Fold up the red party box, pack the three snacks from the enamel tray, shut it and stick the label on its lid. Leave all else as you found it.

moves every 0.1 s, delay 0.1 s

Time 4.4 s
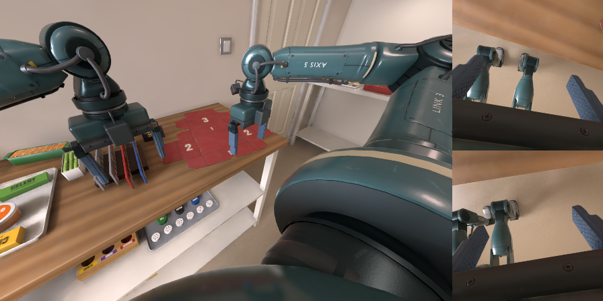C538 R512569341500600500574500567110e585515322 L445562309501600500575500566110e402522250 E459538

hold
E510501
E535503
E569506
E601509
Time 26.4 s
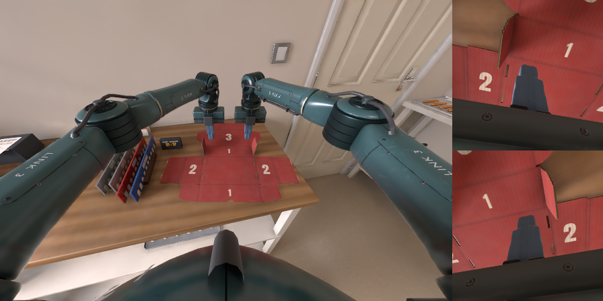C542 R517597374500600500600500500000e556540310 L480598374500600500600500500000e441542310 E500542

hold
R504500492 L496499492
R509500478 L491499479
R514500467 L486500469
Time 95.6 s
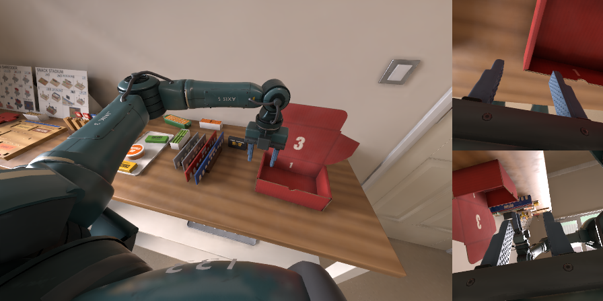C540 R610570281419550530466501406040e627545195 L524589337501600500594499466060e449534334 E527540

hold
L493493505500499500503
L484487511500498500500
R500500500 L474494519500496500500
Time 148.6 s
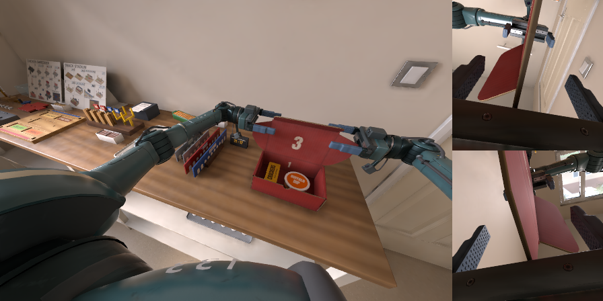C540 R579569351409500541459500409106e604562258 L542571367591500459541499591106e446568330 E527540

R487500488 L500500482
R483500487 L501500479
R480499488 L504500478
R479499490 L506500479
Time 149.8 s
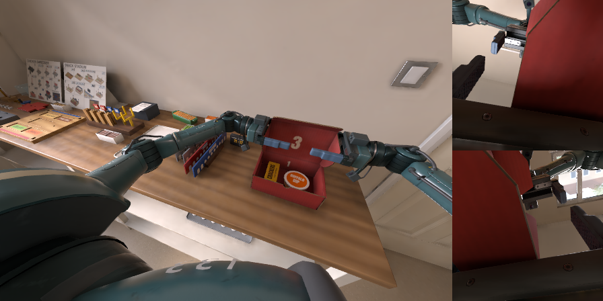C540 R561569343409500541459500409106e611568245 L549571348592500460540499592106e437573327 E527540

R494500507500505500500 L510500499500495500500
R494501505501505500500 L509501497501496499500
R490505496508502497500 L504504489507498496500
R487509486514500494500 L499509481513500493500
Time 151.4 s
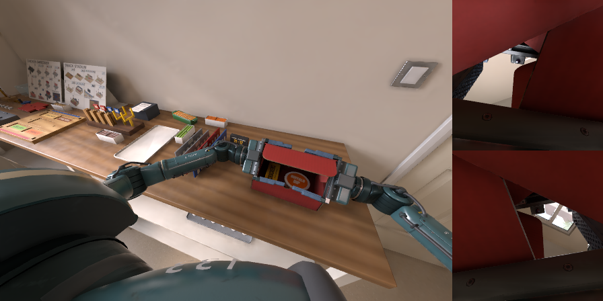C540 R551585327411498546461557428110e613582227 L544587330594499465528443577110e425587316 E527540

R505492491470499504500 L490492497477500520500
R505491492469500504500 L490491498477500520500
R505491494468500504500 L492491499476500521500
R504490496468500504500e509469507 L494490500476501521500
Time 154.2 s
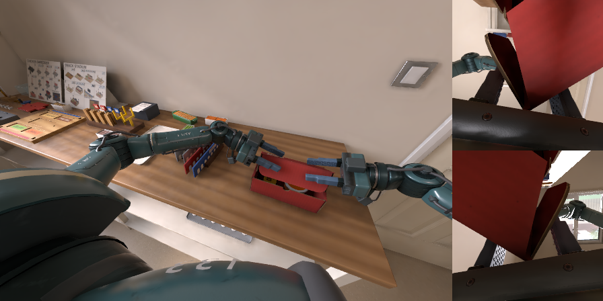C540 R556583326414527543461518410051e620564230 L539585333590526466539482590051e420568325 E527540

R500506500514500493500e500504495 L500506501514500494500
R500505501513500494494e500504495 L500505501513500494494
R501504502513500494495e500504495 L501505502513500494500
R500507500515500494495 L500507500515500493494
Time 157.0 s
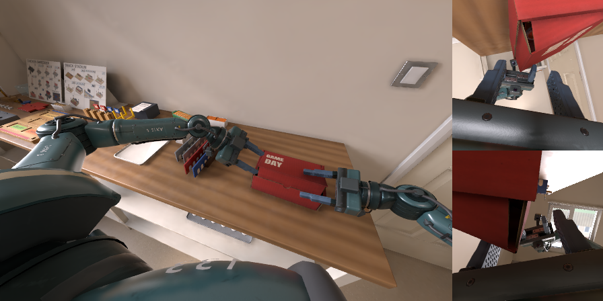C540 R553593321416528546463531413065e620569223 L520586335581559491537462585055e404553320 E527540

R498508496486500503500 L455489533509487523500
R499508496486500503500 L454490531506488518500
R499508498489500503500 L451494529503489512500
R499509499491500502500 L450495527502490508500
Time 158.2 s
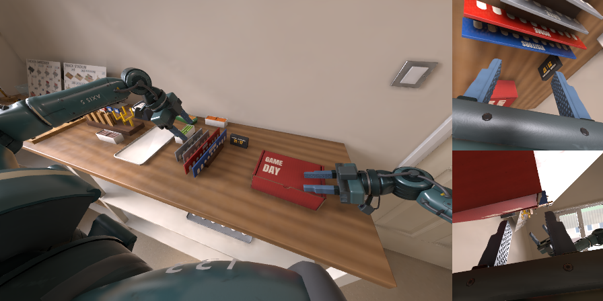C540 R559593325417543535461500408040e620562231 L457578369542587526514465593066e383541301 E527540

R541474523494500486464 L449497524500490504500
R542475522494500485500 L449497524500490504500
R542476521494501485500 L449497525500491505500
R539477520495501486500 L449497525500491504500
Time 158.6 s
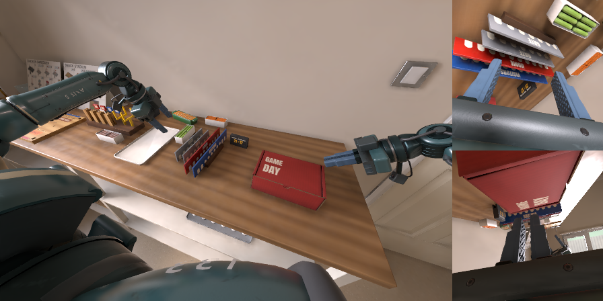C540 R576582334428563530461500408004e618549241 L436577379534589531503466594066e381541298 E527540

R525486513497500492500 L449497524500491504500
R509495505 L452497522500491504500
L471498514
L490499505
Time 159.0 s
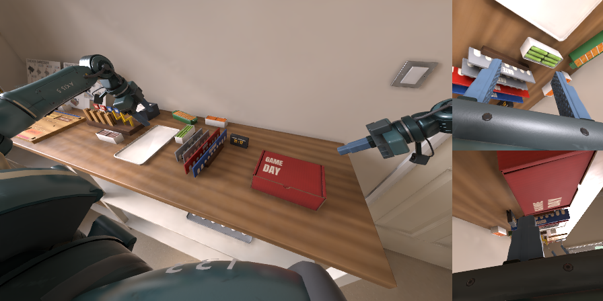C540 R584577339435570528461500408000e615542248 L415576389525591534493466594066e382541298 E527540

L499500501501499501500
hold
hold
hold
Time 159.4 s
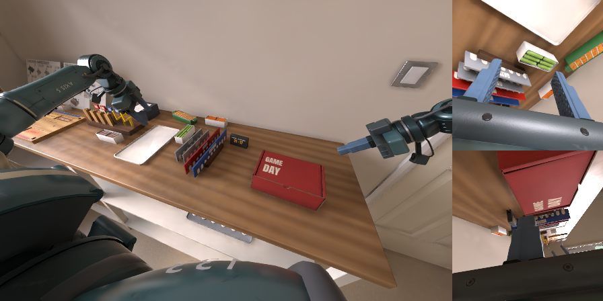C540 R584577339435570528461500408000e615542248 L414576389523591535492465593066e382541299 E527540

B500501500
B499503499
B498506497
B497509496
B496511496
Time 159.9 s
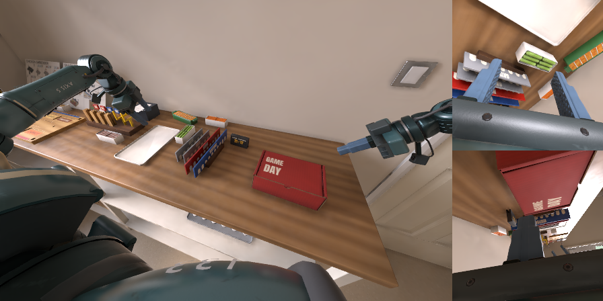C540 R584577339435570528461500408000e615542249 L414576389523591535492465593066e382541299 E527540

B496513495
B495515494
B495518493
B494520492
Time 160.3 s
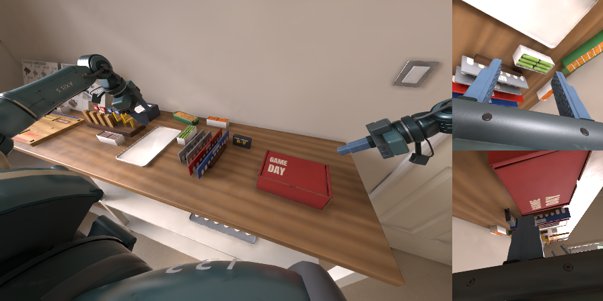C540 R584577339434570528461500408000e615542249 L414576389523591535492465593066e382541298 E527540

B493523491
B492524490
B491526489
B491528489
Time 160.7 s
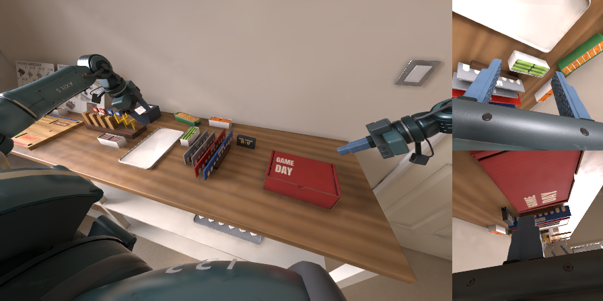C540 R584577339435570528461500408000e616542249 L414576389523591535492465593066e383541298 E527540

B491530488
B490532487
B490534486
B489535486
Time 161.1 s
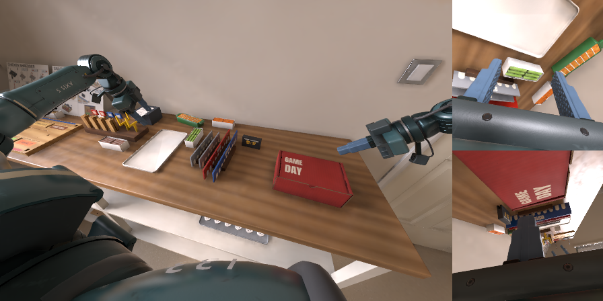C540 R584577339435570528461500408000e616542249 L414576389523591535492465594066e383541298 E527540

B489536486
B488537486
B488538485
B488539484
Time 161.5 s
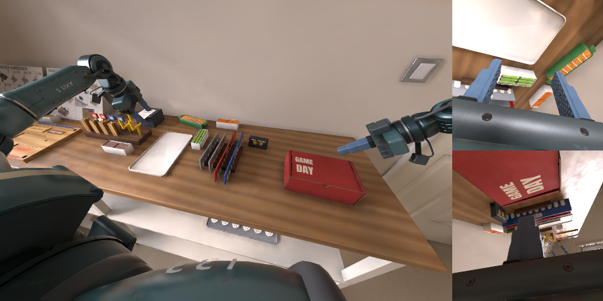C540 R584577339435570528461500408000e617542249 L414576389523591535492465594066e383541298 E527540

B488541483
B488541484
B487541484
B487542483
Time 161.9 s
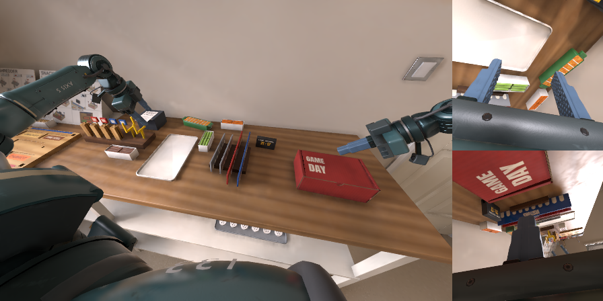C540 R584577339435570528461500408000e617542249 L414576389523591535492465594066e384541298 E527540

B487542483
R500500500 B487542483
B487542483
B487542483
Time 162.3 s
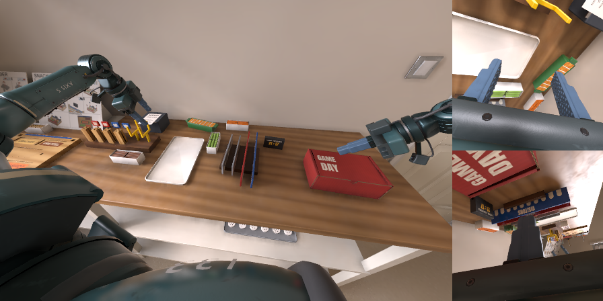C540 R584577339435570528461500408000e617542249 L414576389523591535492465594066e384541298 E527540

B487541484
B488541484
B488540484
B488540484
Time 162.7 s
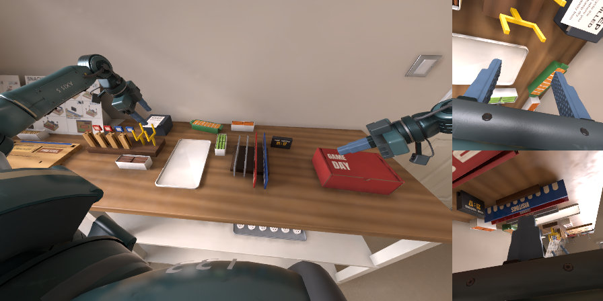C540 R584577339435570528461500408000e617542249 L414576389523591535492465593066e384541298 E527540

B488539485
B488537485
B489536485
B489535486
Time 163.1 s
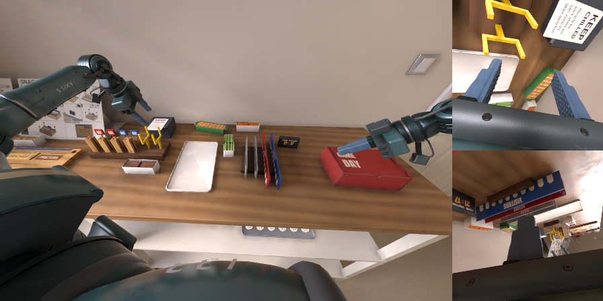C540 R584577339435570528461500408000e617542249 L415576389523591535492465594066e383541298 E527540

B490533487
B490531488
B491530488
B491529488
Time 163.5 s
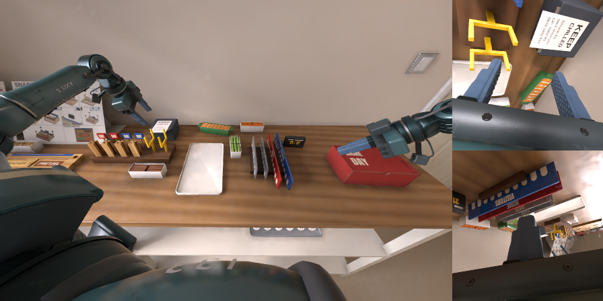C540 R584577339435570528461500408000e616542249 L414576389523591535492465594066e383541298 E527540

B492526489
B492524490
B493522492
B494520492
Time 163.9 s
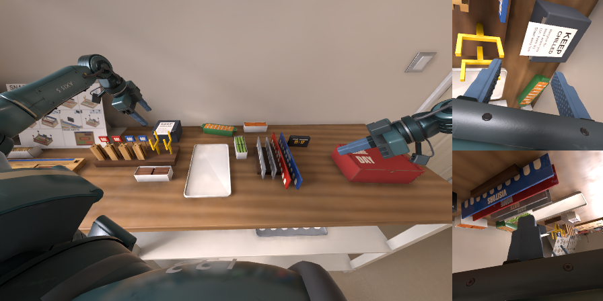C540 R584577339435570528461500408000e616542249 L414576389523591535492465594066e383541298 E527540

B494518493
B495516494
B496513495
B497510496
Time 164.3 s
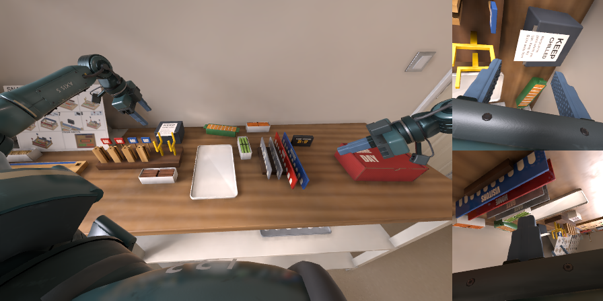C540 R584577339435570528461500408000e615542248 L414576389523590535492465593066e382541299 E527540

B497508496
B498506497
B499504499
hold
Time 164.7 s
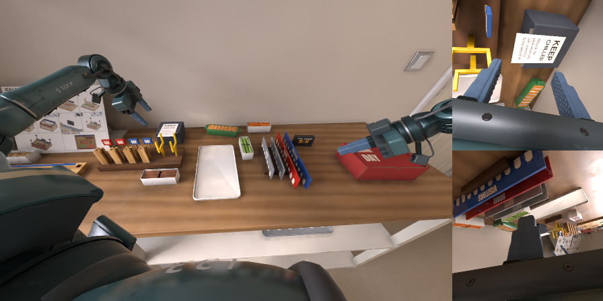C540 R584577339435570528461500408000e615542248 L415576389524590535492465593066e382541299 E527540

hold
hold
hold
hold
L502516507500501500500
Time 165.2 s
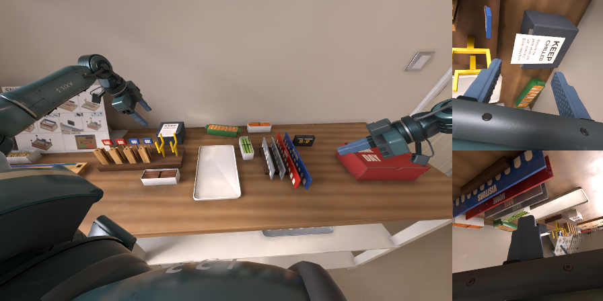C540 R584577339435570528461500408000e615542248 L414576389523591535492465593066e382541299 E527540

L505532513
L506540517499502500500
L506536516
L504523509
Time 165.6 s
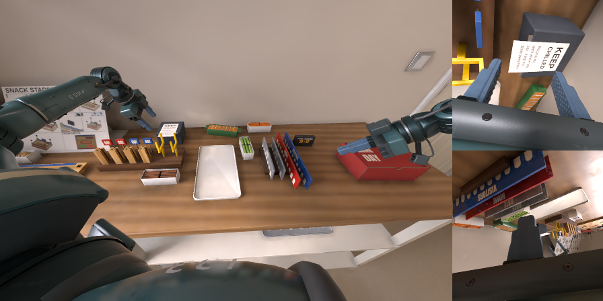C540 R584577339435570528461500408000e615542248 L416586394524591535494466594066e384542302 E527540

L501508503
L500500500
hold
hold
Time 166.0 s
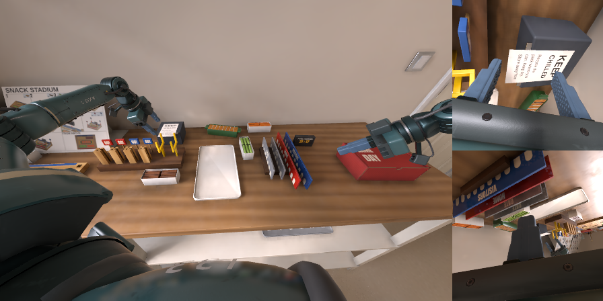C540 R584577339435570528461500408000e615542248 L417592396524591534494466594066e386543304 E527540

hold
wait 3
L503509503
L505518507
L506522508500501501500
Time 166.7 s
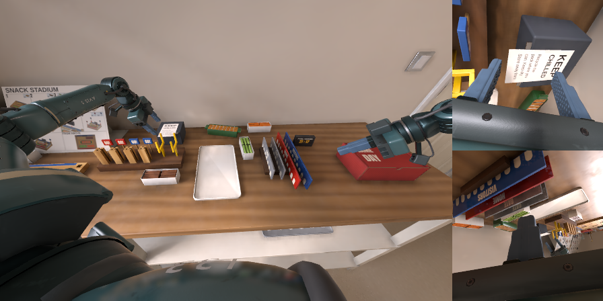C540 R584577339435570528461500408000e615542248 L417593396524591535494466594066e386544305 E527540

L504520507
L504516506
L503513506
L503507505
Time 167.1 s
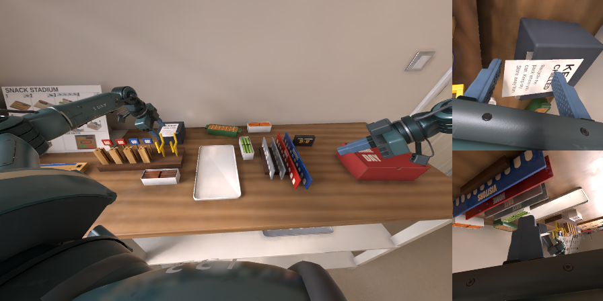C540 R584577339435570528461500408000e615542248 L419601399524591534495466594066e389546308 E527540

L501501505
L500495505
L500493504500500500487
L500493502
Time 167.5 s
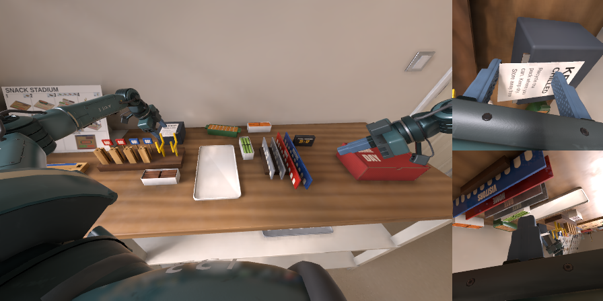C540 R584577339435570528461500408000e615542248 L420603401524591534495466594067e390546310 E527540

L500497500501500499476
L500499497
L500501498500500500482
L500501497
